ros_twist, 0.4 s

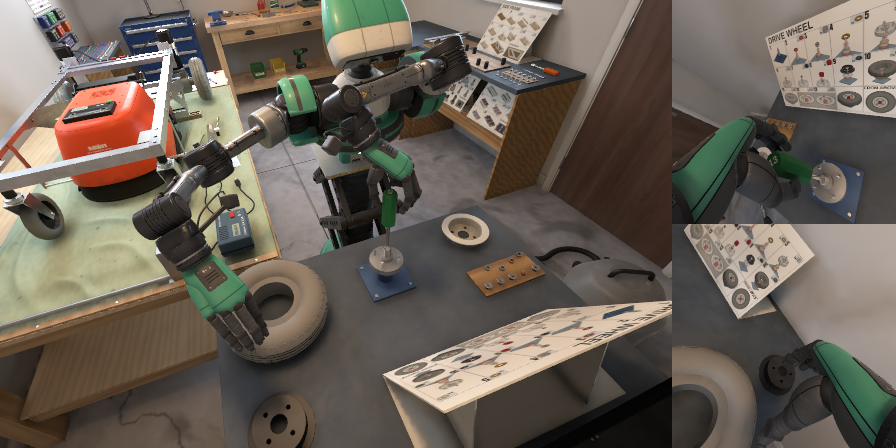R 599 -461 190, 0 0 -100, 89 46 0, 96, tips 15 -10 124, 21 99 126, 4 104 126, -12 104 122, -28 102 103. L 498 -121 260, 0 -1 -100, -65 -76 1, 39, tips 15 -20 125, 24 -74 126, 6 -74 125, -10 -40 66, -21 -39 59. Base. Camera 950 -368 690, -70 19 -69, 33 94 -7

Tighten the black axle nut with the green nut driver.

right_twist: {linear: {x: 0.000, y: 0.000, z: 0.000}, angular: {x: 0.00, y: 0.00, z: 0.00}}
right_gripper: {position: 0.096}
right_thumb: {thumb_x: 0.000, thumb_y: 0.000, thumb_z: 0.000}
right_index: {index_x: 0.000, index_y: 0.000, index_z: 0.000}
right_middle: {middle_x: 0.000, middle_y: 0.000, middle_z: 0.000}
right_ring: {ring_x: 0.000, ring_y: 0.000, ring_z: 0.000}
right_little: {little_x: 0.000, little_y: 0.000, little_z: 0.000}
left_twist: {linear: {x: -0.001, y: 0.001, z: 0.000}, angular: {x: 0.00, y: -0.01, z: 0.01}}
left_gripper: {position: 0.034}
left_thumb: {thumb_x: 0.002, thumb_y: -0.011, thumb_z: 0.000}
left_index: {index_x: -0.001, index_y: 0.014, index_z: 0.000}
left_middle: {middle_x: 0.000, middle_y: 0.008, middle_z: 0.000}
left_ring: {ring_x: 0.000, ring_y: 0.000, ring_z: 0.000}
left_little: {little_x: 0.000, little_y: 0.000, little_z: 0.000}
cmd_vel: {linear: {x: 0.000, y: 0.000}, angular: {z: 0.000}}
